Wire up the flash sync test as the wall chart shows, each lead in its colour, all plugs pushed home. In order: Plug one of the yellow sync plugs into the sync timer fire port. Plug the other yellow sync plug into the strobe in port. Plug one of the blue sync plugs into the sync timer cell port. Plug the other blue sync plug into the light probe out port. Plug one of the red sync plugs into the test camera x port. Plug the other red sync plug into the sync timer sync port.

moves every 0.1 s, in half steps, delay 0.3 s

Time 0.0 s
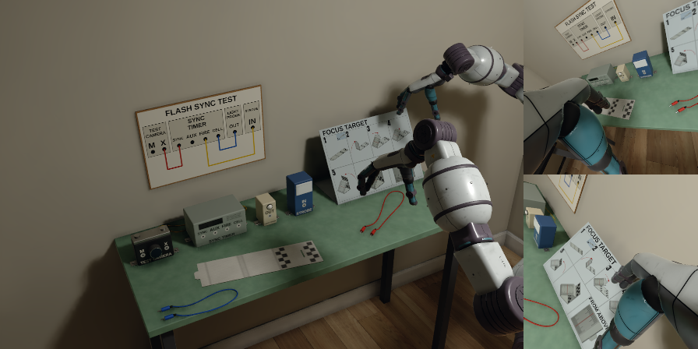C530 R643709711501600501416500555119t521486652i530630654m506630655e753700756 L583709573500600500584500446119t522514652i530370654m506370654e629721469

hold
E509503
E531510
E563520
E596530
E623539
E640544
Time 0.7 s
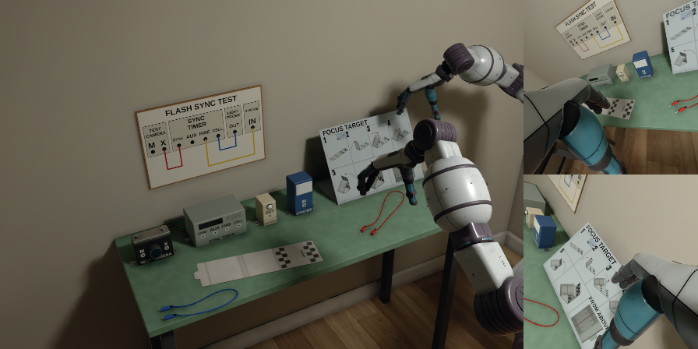C530 R643709711501600501416500555119t521486652i530630654m506630655e753700756 L583709573500600500584500446119t522514652i530370654m506370654e629721469

E645546
E638543
E618537
E587528
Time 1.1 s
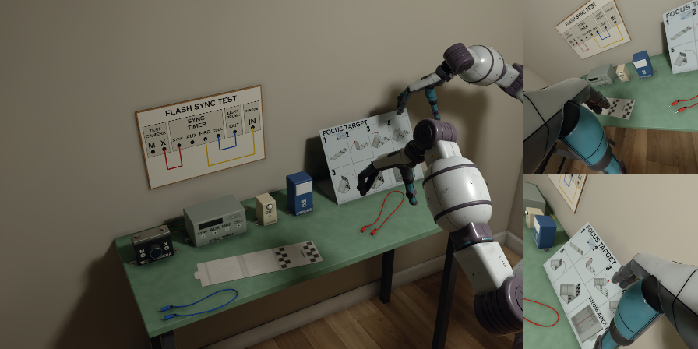C530 R643709711501600501416500555119t521486652i530630654m506630655e753700756 L583709573500600500584500446119t522514652i530370654m506370654e629721469

E551516
hold
hold
hold
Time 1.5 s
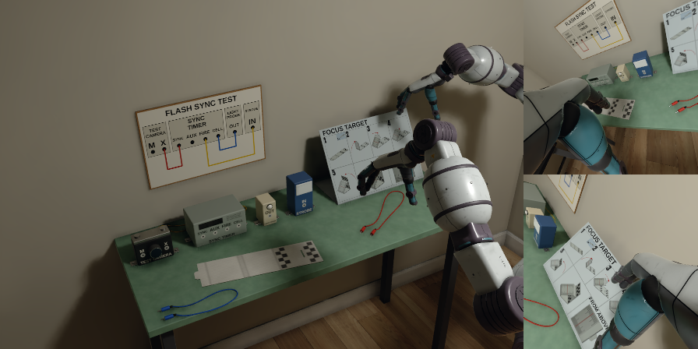C530 R643709711501600501416500555119t521486652i530630654m506630655e753700756 L583709573500600500584500446119t522514652i530370654m506370654e629721469

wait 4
B500501500
B501503500
B502504499
B502506499
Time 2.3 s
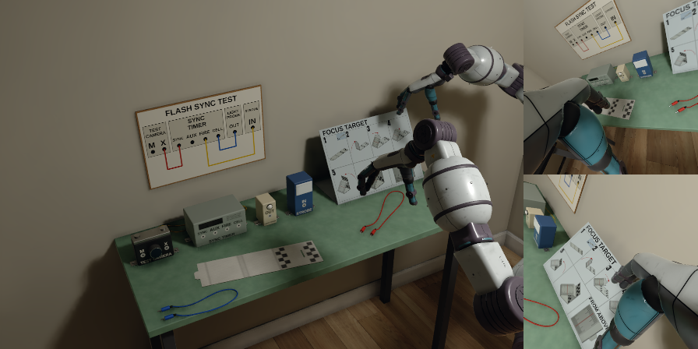C530 R643709711501600501416500555119t521486652i530630654m506630655e753700756 L583709573500600500584500446119t522514652i530370654m506370654e629721469

B503508499
B504510499
B504511498
B504513498
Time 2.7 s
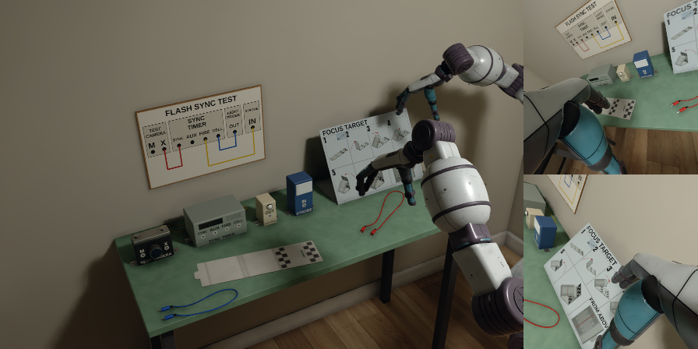C530 R642709711501600501416500555119t521486652i530630654m506630655e752700755 L582709573500600500584500446119t522514652i530370654m506370654e627721468

B505515498
B506516498
B507518498
B507519498
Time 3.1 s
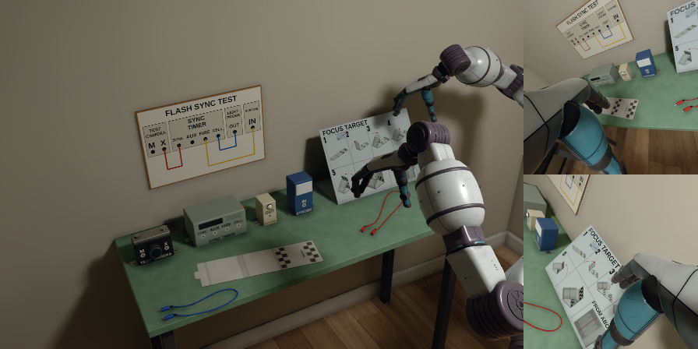C530 R638709708501600500417500555119t521486652i530630654m506630655e749700752 L578709571500600500584500445119t522514652i530370654m506370654e622721466

B508521497
B508522497
B509524497
B509525497
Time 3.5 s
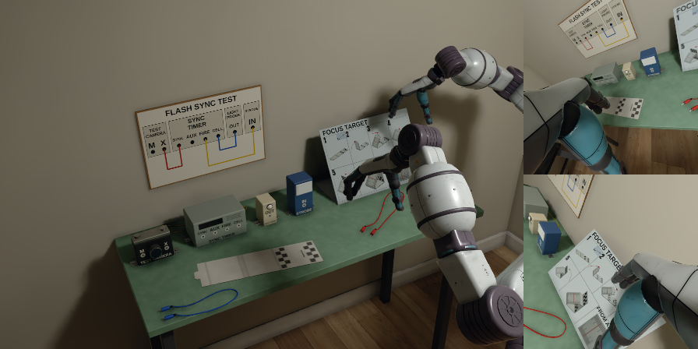C530 R633709704501600500417500556119t521486652i530630654m506630655e743700747 L571709567500600500583500445119t522514652i530370654m506370654e615721462

B510527496
B510528496
B511529496
B511531496
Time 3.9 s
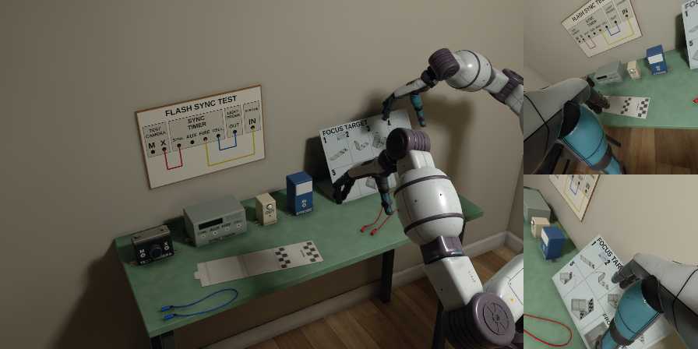C530 R625709699501600501418500557119t521486652i530630654m506630655e736700741 L563709562500600500583500444119t522514652i530370654m506370654e606721457

B512532496
B512533496
B512534495
B513535495
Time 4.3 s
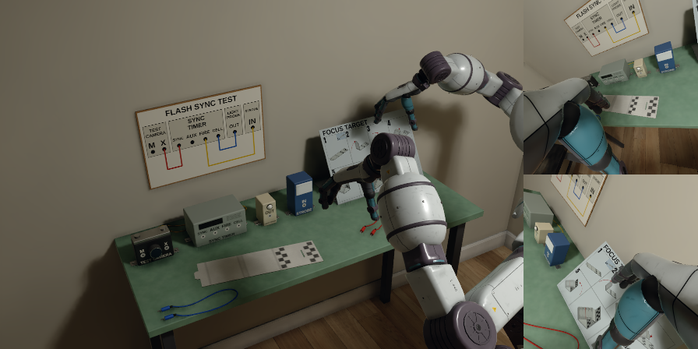C530 R616709693501600500418500558119t521486652i530630654m506630655e727700733 L552709557500600500582500443119t522514652i530370654m506370654e593721451

B513535495
B513536495
B514537495
B514538495
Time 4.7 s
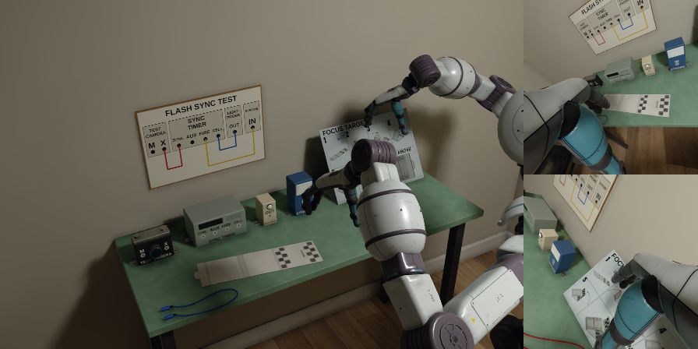C530 R605709685501600501419500559119t521486652i530630654m506630655e717700724 L539709550500600500581500442119t522514652i530370654m506370654e579721444

B514539495
B515540495
B515540495
B515540495
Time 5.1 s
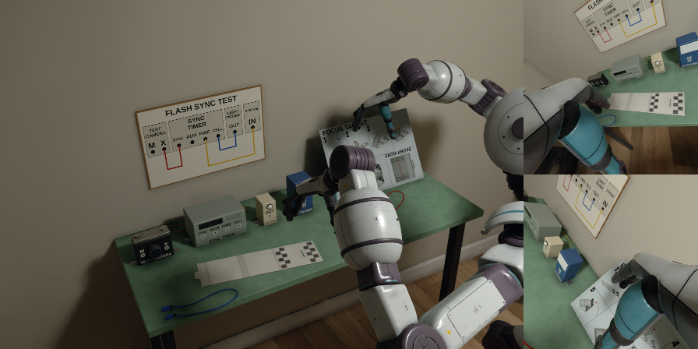C530 R593709678501600500420500560119t521486652i530630654m506630655e705700715 L525709544500600500581500441119t522514652i530370654m506370654e563721437

B515541494
B515541494
B515541494
B515542495
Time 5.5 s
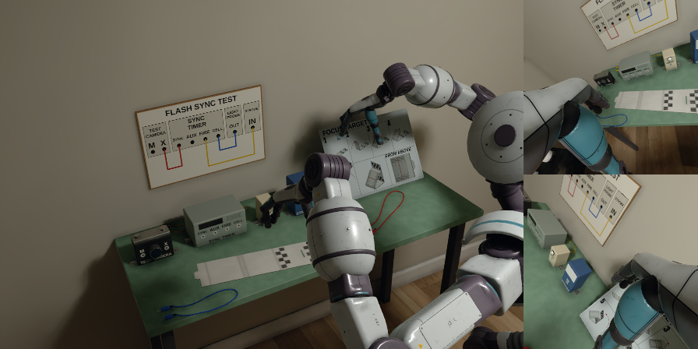C530 R579709669501600500421500561119t521486652i530630654m506630655e693700705 L509709536500600500580500440119t522514652i530370654m506370654e547721429

B515542495
B516542495
B516541494
B515541494
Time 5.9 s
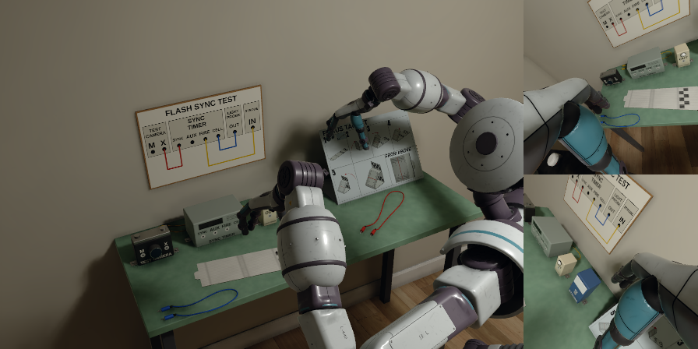C530 R566709661501600500422500562119t521486652i530630654m506630655e680700695 L494709530500600500579500438119t522514652i530370654m506370654e529721421

B515541494
B515541495
B515541495
B515540495
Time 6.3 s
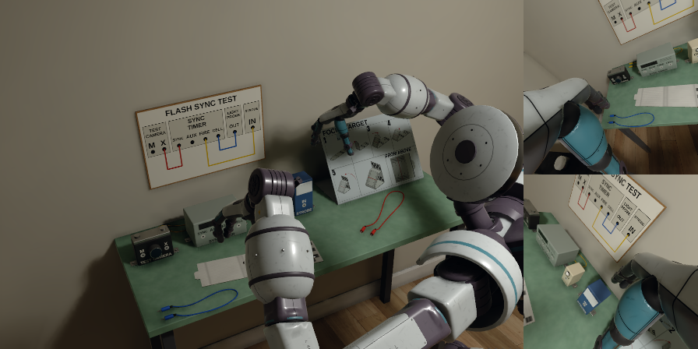C530 R552709653501600500423500564119t521486652i530630654m506630655e666700685 L477709523500600500578500437119t522514652i530370654m506370654e511721414

B515540495
B514539495
B514538494
B514538495
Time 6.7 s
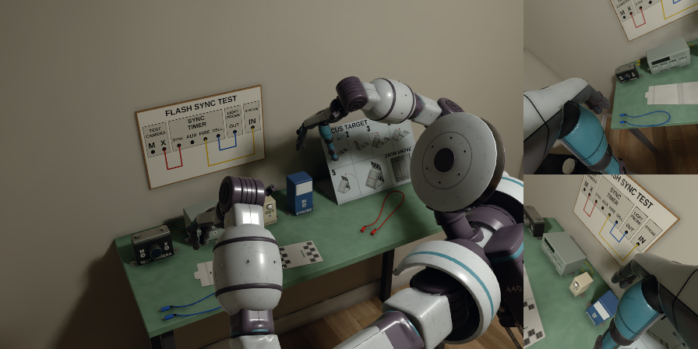C530 R538709645501600501424500565119t521486652i530630654m506630655e653700676 L461709516500600500577500436119t522514652i530370654m506370654e493721407

B514537495
B513536495
B513535495
B512534496
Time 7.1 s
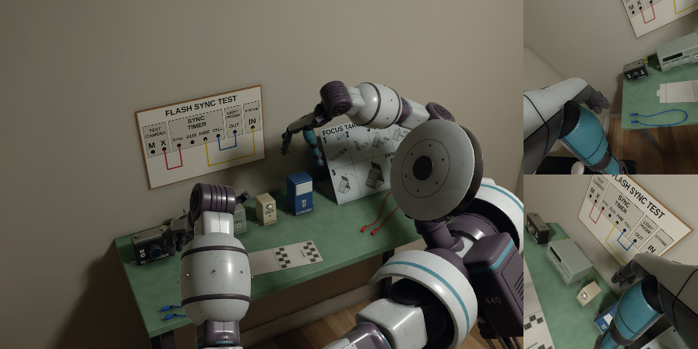C530 R525709638501600500425500566119t521486652i530630654m506630655e640700667 L446709510500600500576500434119t522514652i530370654m506370654e476721401

B512533496
B512532496
B512531496
B511530496
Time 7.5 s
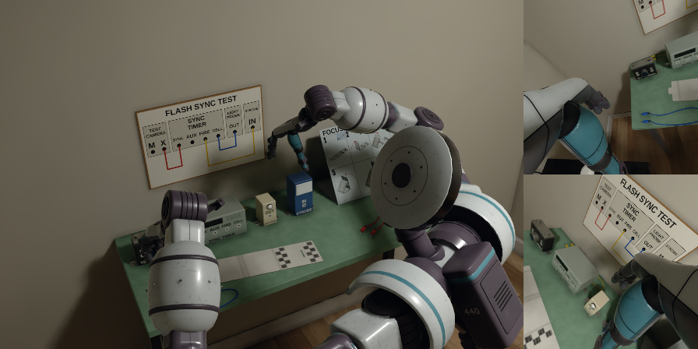C530 R513709632501600500426500567119t521486652i530630654m506630655e628700659 L432709505500600500575500433119t522514652i530370654m506370654e461721395

B510529496
B510528496
B510526496
B509524497
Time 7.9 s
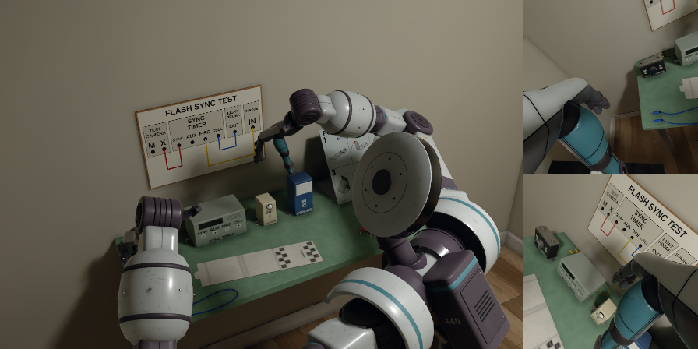C530 R501709627501600500427500568119t521486652i530630654m506630655e618700652 L420709501500600500574500433119t522514652i530370654m506370654e447721390

B508523497
B508522497
B507520497
B507518498
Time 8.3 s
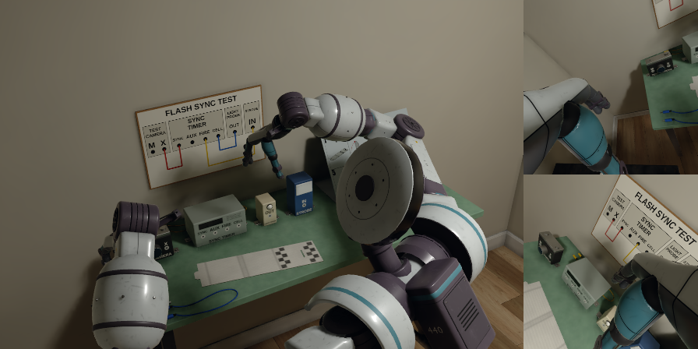C530 R492709622501600500428500569119t521486652i530630654m506630655e609700646 L409709497500600500573500432119t522514652i530370654m506370654e435721387

B506517498
B506515498
B505514498
B504512498
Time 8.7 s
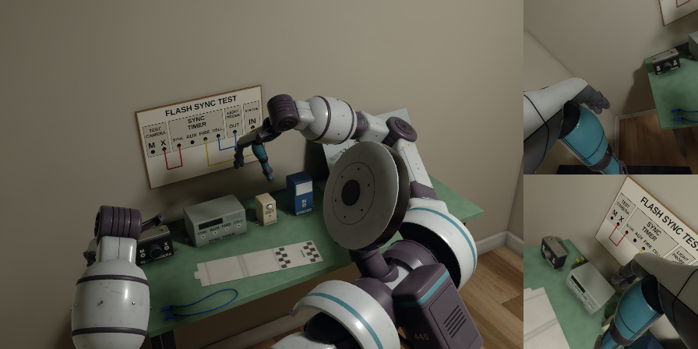C530 R485709619501600500428500569119t521486652i530630654m506630655e602700642 L401709494500600500572500431119t522514652i530370654m506370654e426721384

B504510498
B503508499
B502507500
B502506500
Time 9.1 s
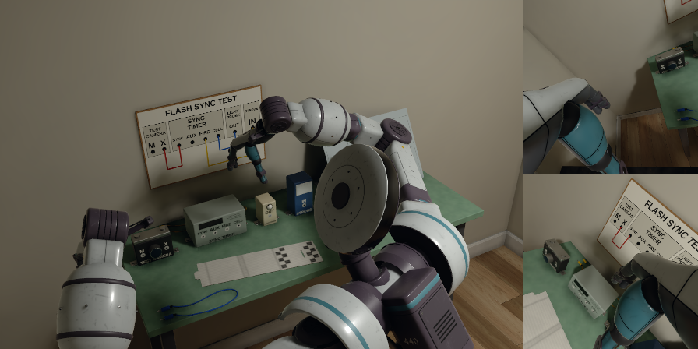C530 R480709617501600500429500570119t521486652i530630654m506630655e597700639 L395709493500600500572500431119t522514652i530370654m506370654e420721382

hold
B501501499
hold
hold
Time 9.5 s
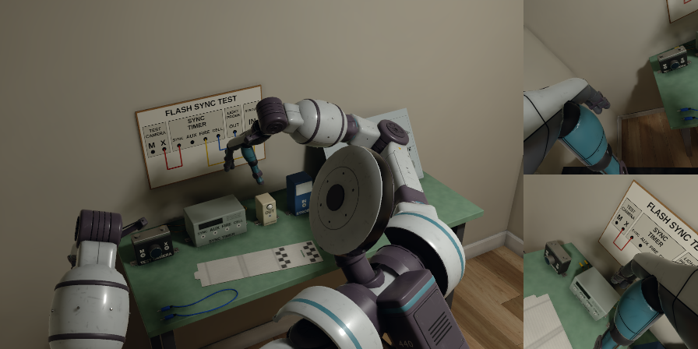C530 R478709615501600500429500570119t521486652i530630654m506630655e594700638 L393709492500600500572500431119t522514652i530370654m506370654e417721381

hold
hold
hold
hold
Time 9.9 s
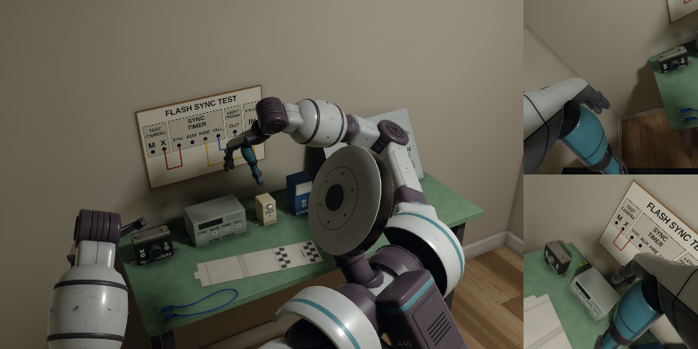C530 R478709616501600500429500570119t521486652i530630654m506630655e594700638 L392709492500600500572500430119t522514652i530370654m506370654e416721381

hold
E497499
E482493
E457483
E426471
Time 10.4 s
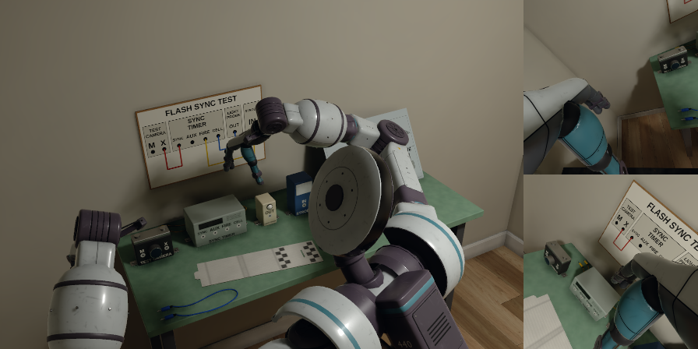C530 R478709616501600500429500570119t521486652i530630654m506630655e594700638 L392709492500600500572500430119t522514652i530370654m506370654e416721381

E395458
E369448
E351440
E340436
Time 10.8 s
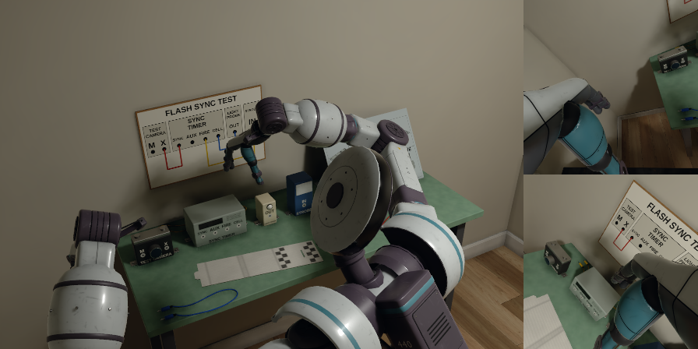C530 R478709616501600500429500570119t521486652i530630654m506630655e594700638 L392709492500600500572500430119t522514652i530370654m506370654e416721381

E339435
E346438
E361445
E385454
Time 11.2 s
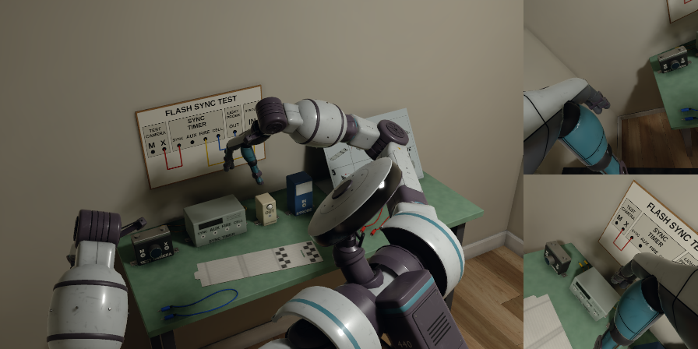C530 R478709616501600500429500570119t521486652i530630654m506630655e594700638 L392709492500600500572500430119t522514652i530370654m506370654e416721381

E415466
E448479
hold
hold
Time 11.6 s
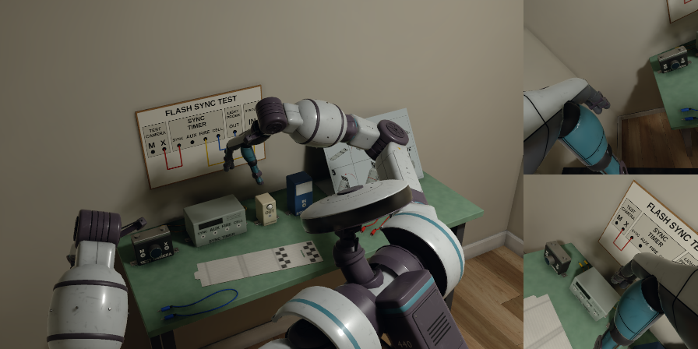C530 R478709616501600500429500570119t521486652i530630654m506630655e594700638 L392709492500600500572500430119t522514652i530370654m506370654e416721381

hold
hold
hold
hold
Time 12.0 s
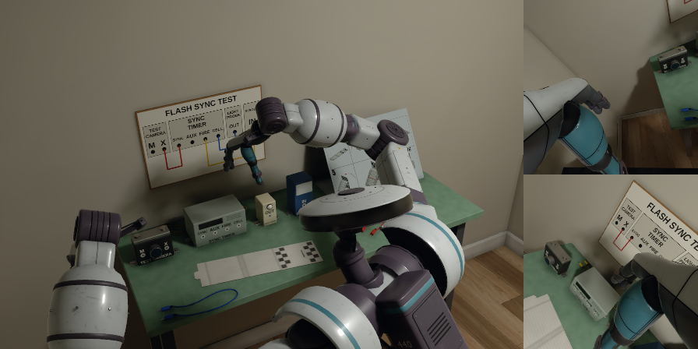C530 R478709616501600500429500570119t521486652i530630654m506630655e594700638 L392709492500600500572500430119t522514652i530370654m506370654e416721381

hold
Ri499500500m500494500
Ri496500500m500465495
Ri494500499m501435470
Ri493500499m502439449
Rm503466449
Rm502490470
hold
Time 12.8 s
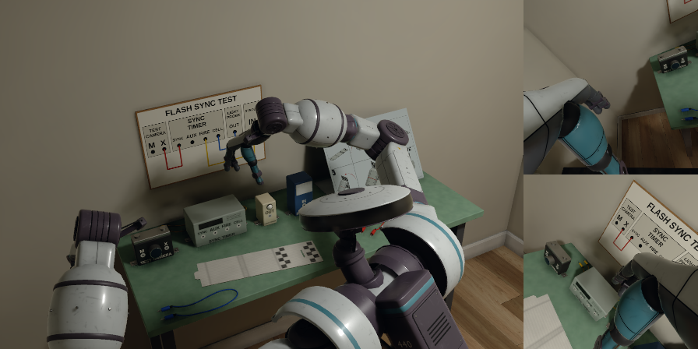C530 R478709616501600500429500570102t521486652i526629653m505589645e594700638 L392709492500600500572500430119t522514652i530370654m506370654e416721381

hold
Rm500499499
hold
hold
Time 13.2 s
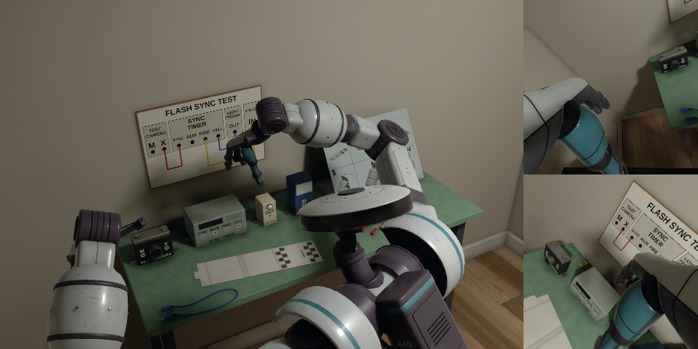C530 R478709616501600500429500570085t521486652i521629653m509555594e594700638 L392709492500600500572500430119t522514652i530370654m506370654e416721381

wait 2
R498500499
R492502499501498503500
R486504498502498505500
R479506498503498508500
R472508495504496510500
R466510493504494510500e493506501
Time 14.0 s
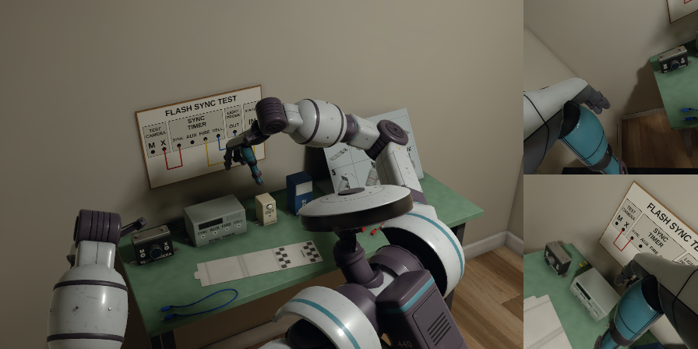C530 R477709616500600501428500570085t521486652i521629653m509554593e594700638 L392709492500600500572500430119t522514652i530370654m506370654e416721381

R460510492505492513500e491506501
R454510490507490516500e493508501
R450514484508488518500e488514502
R446510480509488521500e486514503
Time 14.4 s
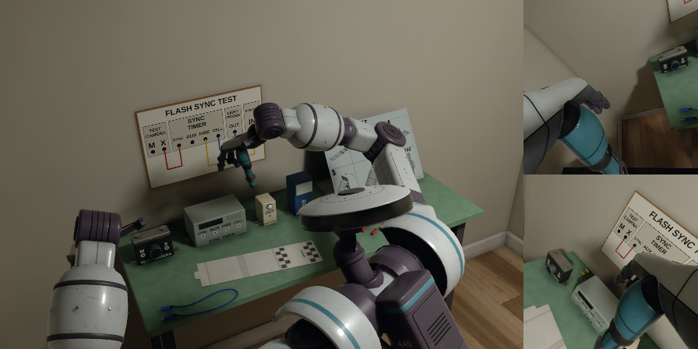C530 R471711615494600504427493568085t521486652i521629653m509554593e592702638 L392709492500600500572500430119t522514652i530370654m506370654e416721381

R441510474510486523500e488516502
R439512469509482525500e488518502
R438514462509478525500e488526504
R437512453510476528500e482524501
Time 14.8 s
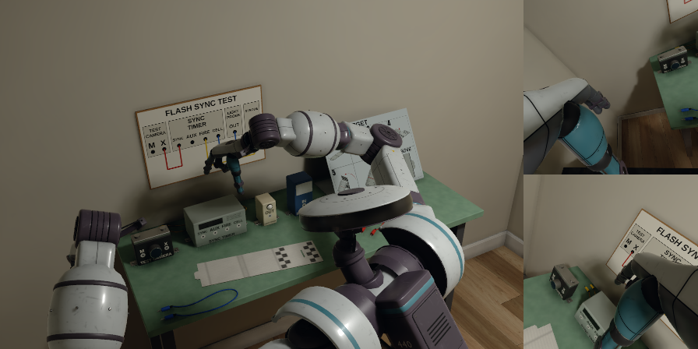C530 R460713612481598508423480561085t521486652i521629653m509554593e589704638 L392709492500600500572500430119t522514652i530370654m506370654e416721381

R439512443509472530500e480528501
R442510431509470530500e482528501 Le500500500
R448510421511466531500e482530501
R455508408513462531500e481528499 Le502492494
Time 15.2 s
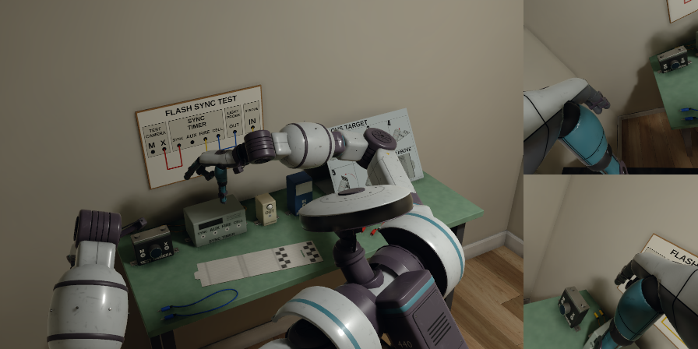C530 R445715604463592512420462546085t521486652i521629653m509554593e585707639 L392709492500600500572500430119t522514652i530370654m506370654e416721381

R463516401514458529500e482536501
R470508393516456530500e482532501
R480510390521454532500e479530498
R491504390530450534500e480530496
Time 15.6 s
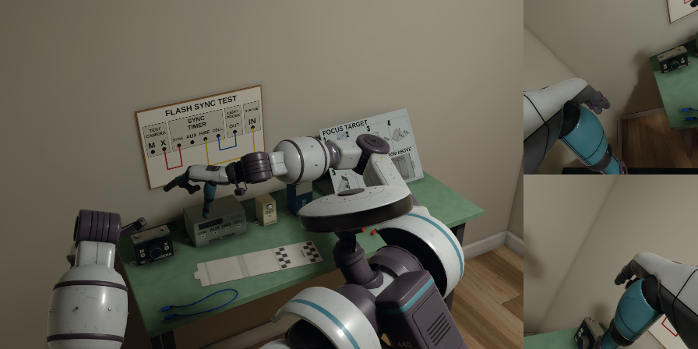C530 R433717588442581508422442523085t521486652i521629653m509554593e581713639 L392709492500600500572500430119t522514652i530370654m506370654e416722381

R500504399541450536500e486530498
R503498413555452540500e486522498
R503494430568456545500e487516499
R501488449578462551500e488506497
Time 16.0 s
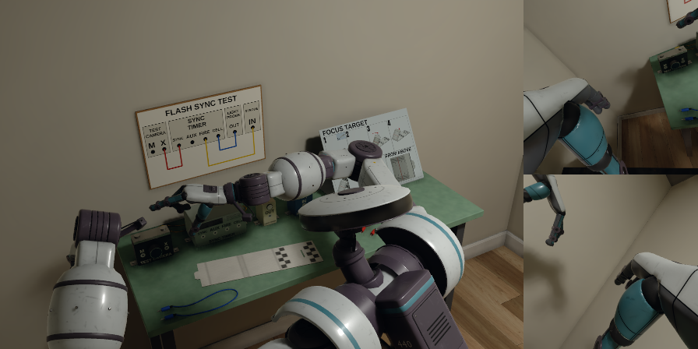C530 R427717565425566498435426486085t521486652i521629653m509554593e576718638 L392709492500600500572500430119t522514652i530370654m506370654e416721381

R501490466588468555500e494500500
R500490478595472558500
R496494488597476559500
R497498492597478559500
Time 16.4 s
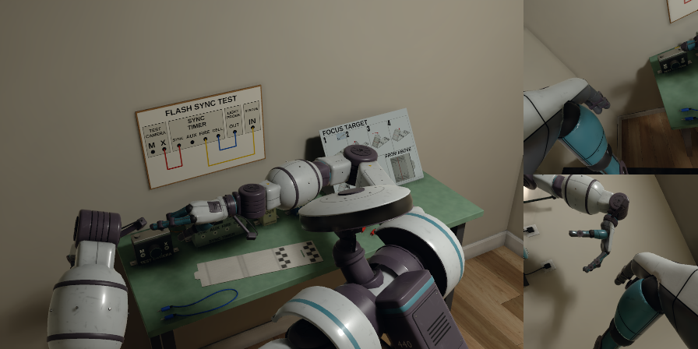C530 R426714549408540499471431433085t521486652i521629653m509554593e573721638 L392709492500600500572500430119t522514652i530370654m506370654e416721381

R498506495597478559500
R500514496596476556500
R502524496595474554500e493476497
R505532493596472550500e493466497
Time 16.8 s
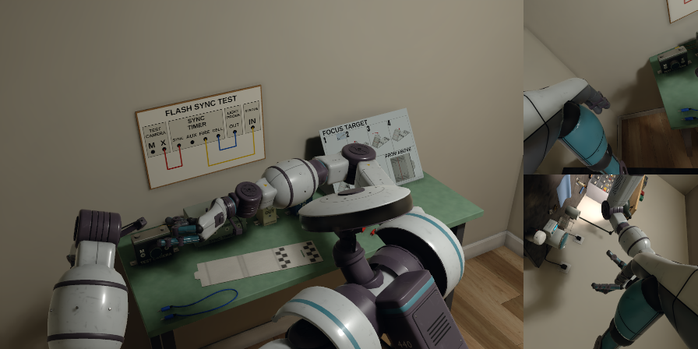C530 R426711545400499496505490401085t521486652i521629653m509554593e571719638 L392709492500600500572500430119t522514652i530370654m506370654e416721381

R509540493597468548500
R514548493597464544500
R519554497597462537500e485466494
R522558498595460532500e481466492
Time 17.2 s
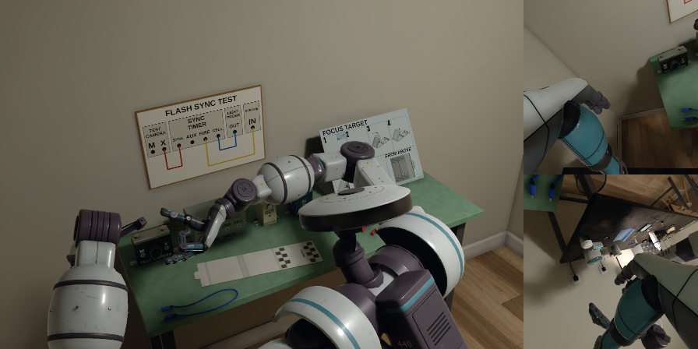C530 R427715543411472465511562422085t521486652i521629653m509554593e570717637 L392709492500600500572500430119t522514652i530370654m506370654e416721381

R524560503590458524500e483472495
R524556510584460517500e476468490
R522548520581462513500e478468491 Le500500500
R521540528576466509500e480470492
